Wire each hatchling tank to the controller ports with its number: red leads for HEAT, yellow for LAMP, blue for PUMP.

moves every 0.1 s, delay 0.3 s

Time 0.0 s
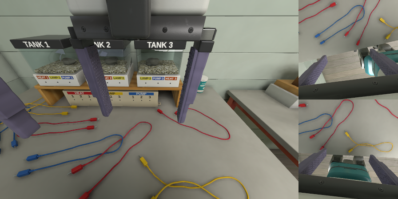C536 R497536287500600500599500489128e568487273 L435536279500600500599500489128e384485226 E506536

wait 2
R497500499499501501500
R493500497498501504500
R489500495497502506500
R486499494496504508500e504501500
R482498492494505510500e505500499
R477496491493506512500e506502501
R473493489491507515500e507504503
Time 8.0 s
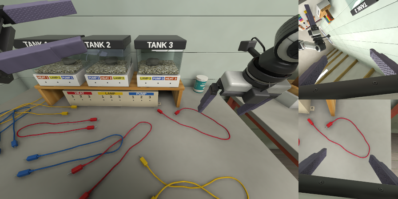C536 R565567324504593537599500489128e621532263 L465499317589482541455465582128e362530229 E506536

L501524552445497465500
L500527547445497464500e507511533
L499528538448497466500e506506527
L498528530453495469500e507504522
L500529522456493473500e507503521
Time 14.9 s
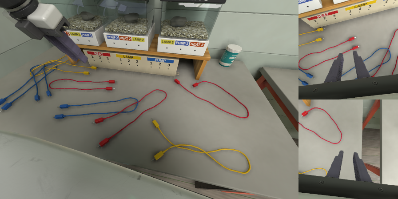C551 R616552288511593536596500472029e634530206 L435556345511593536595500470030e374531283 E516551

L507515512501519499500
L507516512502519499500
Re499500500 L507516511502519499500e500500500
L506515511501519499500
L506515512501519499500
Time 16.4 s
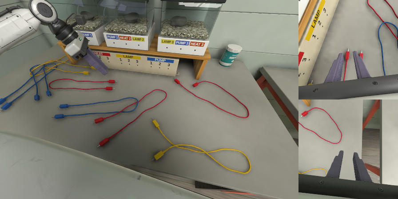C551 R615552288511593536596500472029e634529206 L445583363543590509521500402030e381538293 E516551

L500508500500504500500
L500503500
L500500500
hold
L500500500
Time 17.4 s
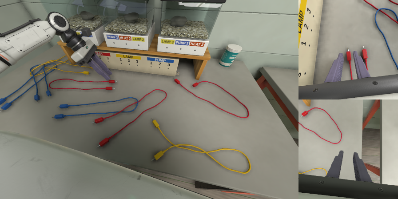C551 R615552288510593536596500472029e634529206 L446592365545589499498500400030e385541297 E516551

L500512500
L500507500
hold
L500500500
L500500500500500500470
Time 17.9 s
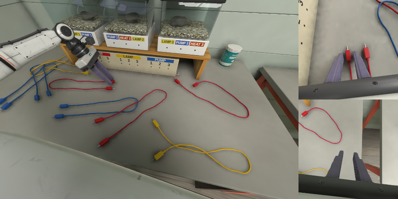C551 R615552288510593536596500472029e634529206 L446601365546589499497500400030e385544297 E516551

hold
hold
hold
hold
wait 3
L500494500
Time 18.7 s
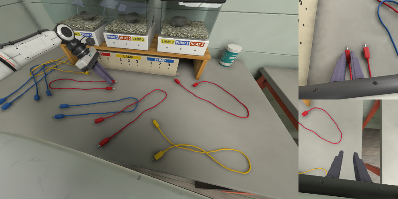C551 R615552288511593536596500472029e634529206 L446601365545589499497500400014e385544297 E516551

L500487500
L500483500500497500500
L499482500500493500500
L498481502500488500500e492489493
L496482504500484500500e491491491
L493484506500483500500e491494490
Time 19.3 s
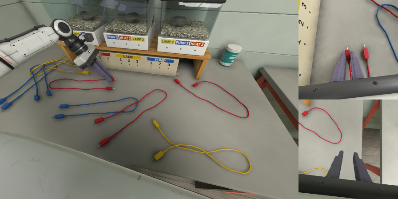C551 R615552288510593536596500472029e634529206 L446596365545589500499500400014e385543297 E516551

L491487508500482500500
L490489509500482500500
L488491510500481500500
L487494511500481500500
L486496512500482500500
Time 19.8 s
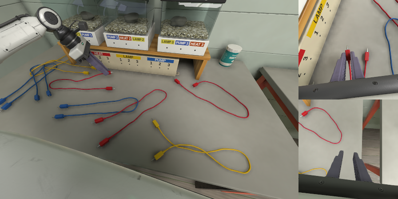C551 R616552288511593536596500472029e634529206 L444588367544589512525500403014e381539293 E516551

L486498513500482500500
L486499512500481500500
L486500512501481500500
L486500512501481500500
L487501512500482500500
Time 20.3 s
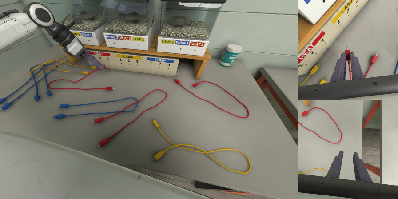C551 R615552288510593536596500472029e634529206 L436584374536589527561500420014e378537290 E516551

L487502513500482500500
L487503513500481500500
L488504513500481500500
L489505513500482500500
L491508513500483500500
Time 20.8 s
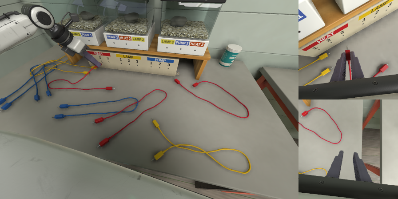C551 R615552288511593536596500472029e634529206 L428584381524589539585500447014e378537289 E516551

L495510511500487500500
L499511508501491501500e504499505
L500507504
L501501501500499500500
L500500500
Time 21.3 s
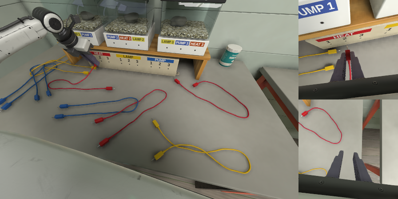C551 R615552288511593536596500472029e634529206 L423588388511589544597500477014e381539292 E516551

hold
hold
L501500503
L503500506
L503499507
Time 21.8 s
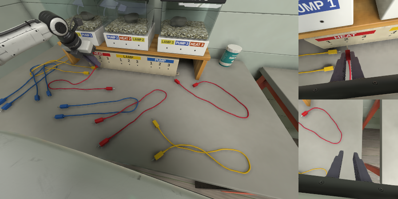C551 R615552288511593536596500472029e634529206 L423590389508589545598501481014e381538293 E516551

L502499506501500500500
L501500506
L501501507501500499500
L502500509502500499500
L502499509
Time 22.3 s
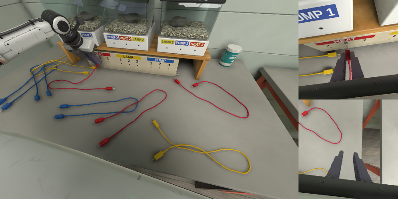C551 R615552288510593536596500472029e634529206 L424590392508589545598501481014e383539295 E516551

hold
L501499505
hold
hold
L502500510503500500500
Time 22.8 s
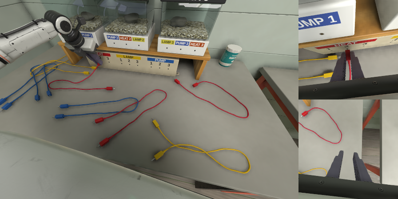C551 R616552288511593536596500472029e634529206 L425590394509589546598500481014e385539297 E516551

L503502515
L503503518504500499500
L503503517505500499500
L503504517
L502503516
L501502510502500499500
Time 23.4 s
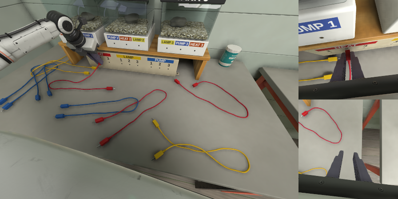C551 R615552289510593536596500472029e634529207 L425590397509588546598500481014e386540300 E516551

L500500503501500500500
L500500499500500500500
L499499496500500500500
L500499496
L500499496499500500500
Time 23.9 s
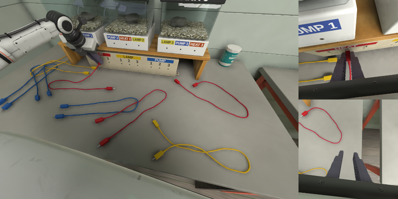C551 R616552288511593536596500472029e634529206 L425590396509588546598500481014e386540298 E516551

L499499495
R500500500
R500500499 L499499495499500500514
hold
L499499495
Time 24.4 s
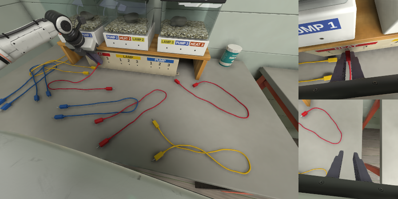C551 R615552288510593536596500472029e634529205 L425590395509588546598500481014e385539297 E516551

hold
hold
hold
hold
hold
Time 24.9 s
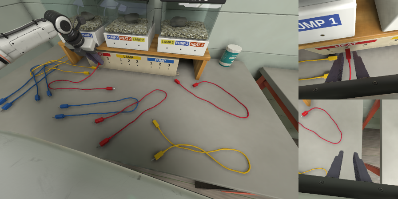C551 R616552288511593536596500472029e634529206 L425590395509588546598500481028e385539297 E516551

L499494497500500500503
L499488493
L500485488500503500500
L502485485500507500500
L505488483500512500500
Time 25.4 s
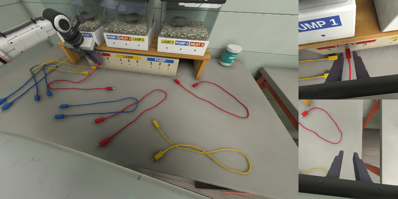C551 R616552288510593536596500472029e634529206 L425588394509588546598500481028e385539297 E516551

L507491481499516500500
L509494480499518500500
L510497480500518500500
L510499480500518500500
L510499480499519500500
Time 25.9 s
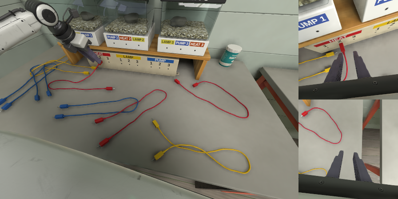C551 R616552288510593536596500472029e634529206 L427581384518589543592500461031e380537292 E516551

L511500480499519500500
L511501480500519500500
L511502481500519500500
L512502481499518500500
L512502481499518500500
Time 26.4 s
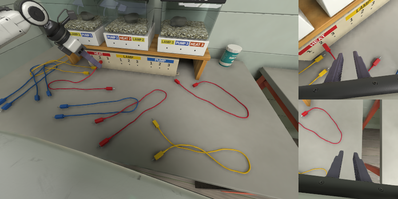C551 R616552288510593536596500472029e634529206 L432581374530589535575500434031e376537287 E516551

L511503481500519500500
L511504481500519500500
L511504481499518500500
L511506481499518500500e501497503
L511507482500519500500e501497502
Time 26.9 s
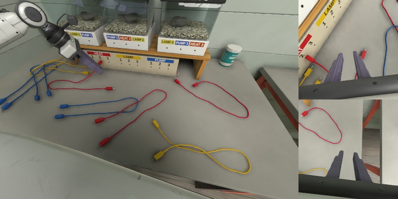C551 R616552288510593536596500472029e634529206 L439582363541589520543501410031e375537285 E516551

L510510484500518500500e502501503
L508514486500517500500e504506505
L505516492500513500500e503506504
L502515497500509500500
L500509500
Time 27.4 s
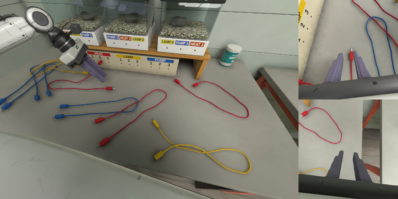C551 R616552288511593536596500472029e634529206 L445586353545589504509500400031e376537286 E516551

hold
hold
hold
L500505500
L500510500
L500515500
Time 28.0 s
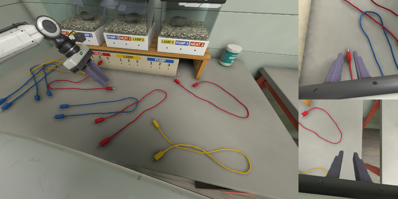C551 R616552288511593536596500472029e634529206 L446592351545589499497500400031e377539288 E516551

L500517500
L500516500
L500513500
L500507500
hold
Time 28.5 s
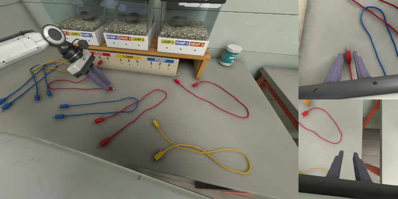C551 R616552288510593536596500472029e634529206 L446598351545589499498500400031e377540288 E516551

hold
L500499500500500500470
hold
hold
hold
hold
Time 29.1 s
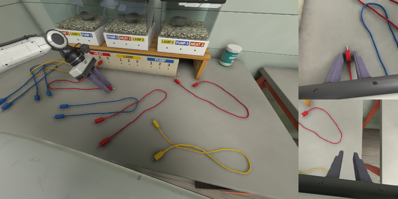C551 R616552288510593536596500472029e634529206 L446601351545589499498500400031e377541287 E516551

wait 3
L501493501500497500500
L502485503500493500500
L503477504500489500500
L504472505500485500500
L504470505500482500500
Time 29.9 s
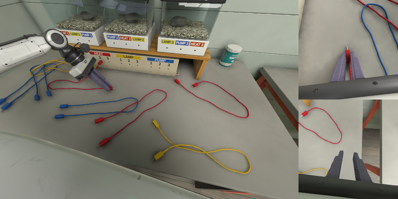C551 R616552288511593536596500472029e634529206 L446600351545589500500500400014e377541287 E516551

L505470505500482500500
L505471505500482500500
L505471506499481500500
L505471506499481500500
L506471507500482500500
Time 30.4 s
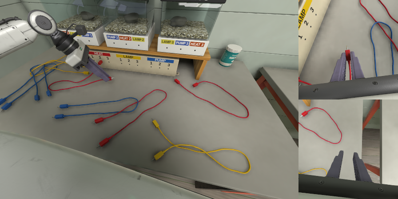C551 R616552288511593536596500472029e634529206 L448585354543589513528500404014e375537286 E516551

L508472508500481500500e507492511
Re500499498 L509472510500481500500e510490513
L511474512500482500500
L512477515500481500500
L515482518500481500500
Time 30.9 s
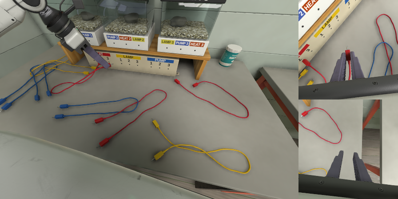C551 R615552288511593536596500472029e634529206 L451569358536589527561500421014e378535289 E516551

L517486520500481499500
L518491522501481500500
L518496523501482500500
R500500500 L518502524501482500500
L516507523500483500500
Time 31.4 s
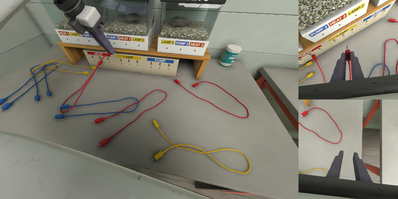C551 R616552288511593536596500472029e634529206 L458558365525589537583500444014e389530301 E516551

L511510518501487500500
L505512511501491500500
L501508505
hold
hold
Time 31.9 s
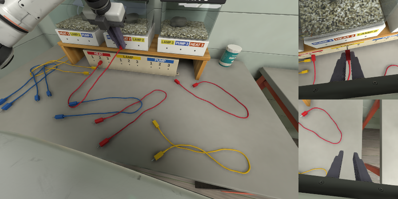C551 R615552288511593536596500472029e634529206 L467558378511589544597500475014e403528311 E516551

hold
L501500503
L502500506
L502500506
L502499505501500500500
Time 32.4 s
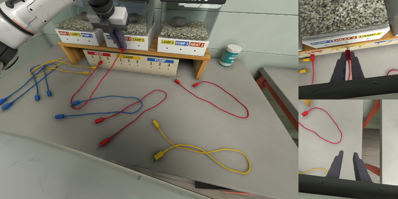C551 R615552288510593536596500472029e634529206 L468561380509589545598501480014e404529312 E516551

L501499506
L501500507501500500500e501497500
L502500508
L502500509502500499500
L502500507
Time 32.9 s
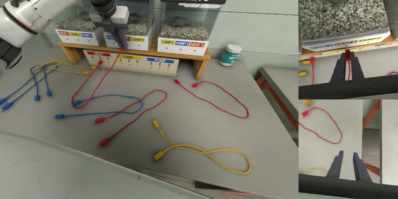C551 R616552288511593536596500472029e634529206 L469561383509589545598501480014e406529313 E516551

hold
hold
L502501510
L503502515502500499500
L504503517504500499500
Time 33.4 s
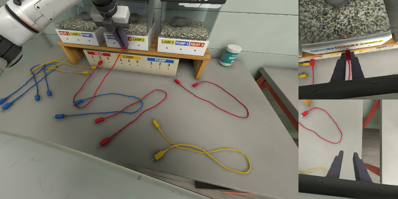C551 R616552288511593536596500472029e634529206 L469561386509588546598500480014e407528313 E516551

L504504517505500499500
hold
L503504516
L502502510503500499500
L501501504501500499500
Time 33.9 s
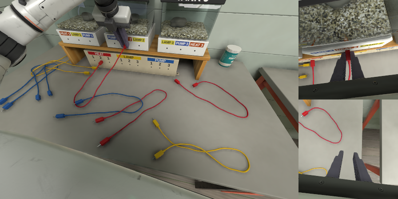C551 R616552289511593536596500472029e634529207 L470561388509588546598501480014e409528315 E516551

L500500500500500500500
L500500496500500500500
L500500496
L500500496499500500500
hold
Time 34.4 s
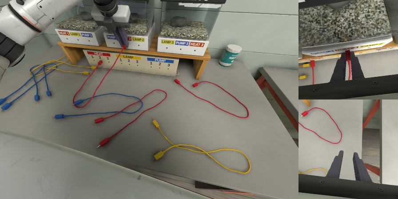C551 R616552288511593536596500472029e634529206 L469561387508589546598501480014e408528314 E516551

hold
L500500496499500500514
hold
hold
hold
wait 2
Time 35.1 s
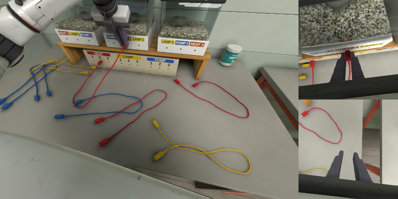C551 R615552288510593536596500472029e634529206 L469561387509588546598500481014e407528313 E516551

hold
hold
hold
L499493496500500500506
L501485491
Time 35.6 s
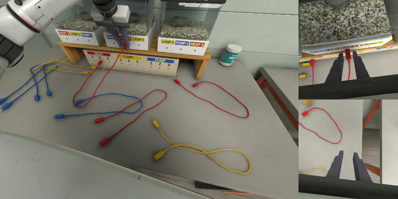C551 R615552288510593536596500472029e634529206 L469561386509589546598500481028e407528313 E516551

L512480486
L525479482499498500500
L538485482499497500500e527486509
L547493485500496500500e534487510
L550499488500494500500
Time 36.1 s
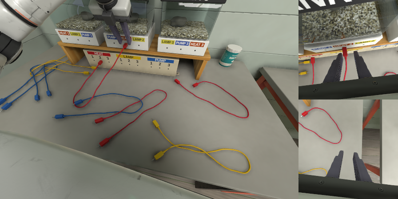C551 R616552288511593536596500472029e634529206 L473554381509589546598500481034e408526314 E516551

L551501489500493500500
L552501489500492500500
L551502489500491500500
L551503490500489500500
L551504490500488500500e558491492
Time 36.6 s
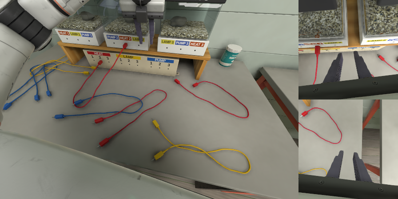C551 R616552288511593536596500472029e634529206 L499551374503589546600500492034e429520319 E516551

L550509489500488500500
L547516490501488499500
L540529492501489499500
L531539494500491499500
L518546497500492500500
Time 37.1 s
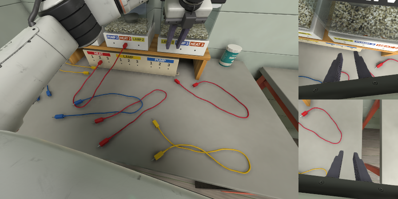C551 R615552288511593536596500472029e634529206 L525554368493589545599501512034e461516316 E516551

L509550499501493500500
L503549499500494499500e505523501
L501544500500495499500
L500533500
L500523499500499500500
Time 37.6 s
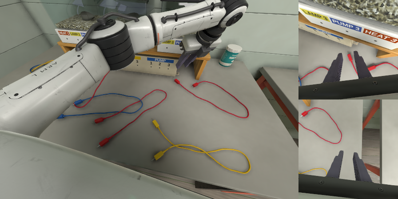C551 R615552288511593536596500472029e634529206 L539579365485589543595501531034e479527310 E516551

L500510500500499500500
L500503500
hold
hold
L500505500
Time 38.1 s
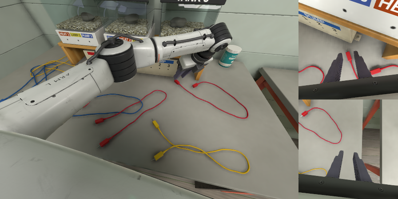C551 R615553288510593536596500472029e634529205 L539593365483589542593500536034e480536310 E516551

L500510500
L500514500
L500516500
L500516500
L500512500
L500507500
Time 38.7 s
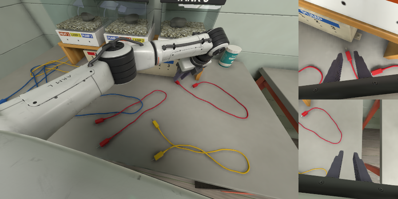C551 R616553288510593536596500472029e634529205 L539597365483589542593500536034e480538310 E516551

hold
hold
L500499500500500500467
hold
hold
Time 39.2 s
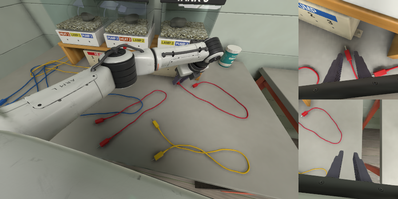C551 R615553288511593536596500472029e634529205 L539602365483589542593500536034e480541310 E516551

hold
hold
hold
hold
hold
L500493500
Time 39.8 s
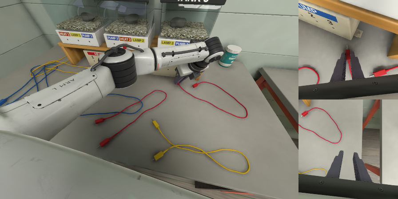C551 R615553288510593536596500472029e634529205 L539602365483589542593500536014e480541310 E516551

L500483500
L500471500500501500500
Re499500500 L500461500e497477502
L500454500500502500500
L499450500500503500500
L497449501500503500500
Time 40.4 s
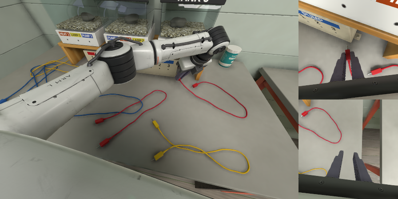C551 R615553288510593536596500472029e634529205 L539592365484589543594500535014e480537310 E516551

L492451501500503500500
L483455503500504500500
L473461505500504500500e472478509
L462472507499504500500
L455482508499505501500
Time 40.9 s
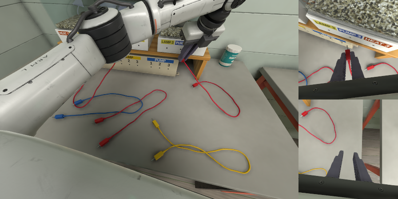C551 R615552288510593536596500472029e633529205 L537564366487589544596500529014e478522310 E516551

L452491508500506501500
L451498508500506500500
L450501509499506500500
L450500509499507501500e448505502
L450500508499507501500e449504498
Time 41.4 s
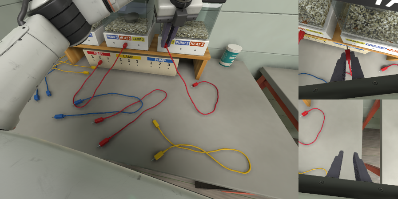C551 R615552288510593536596500472029e634528205 L514552370492589545598500519014e455516318 E516551

L450500508499507500500e451507495
L450500509500507500500e453509492
L450500509500507500500e454507488
L450500508500507501500
L450500508500506501500
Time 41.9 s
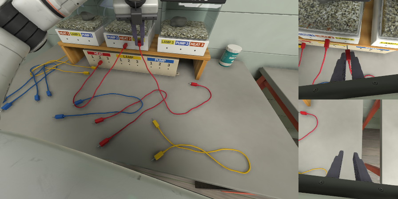C551 R615552288510593536596500472029e634529205 L486552374498589545600500505014e425521318 E516551

L451501509499506500500
L451502509499505500500
L452507509500504500500
L454514509500504501500
L461525509500504501500e475510481
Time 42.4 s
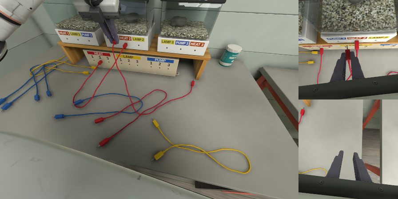C551 R615552288510593536596500472029e634529205 L458553379504589545600500492014e402525310 E516551

L470537509500504500500e478512482
L482544508501503500500e483515485
L491547506501502500500
L497546505500502500500
L500542504500502500500
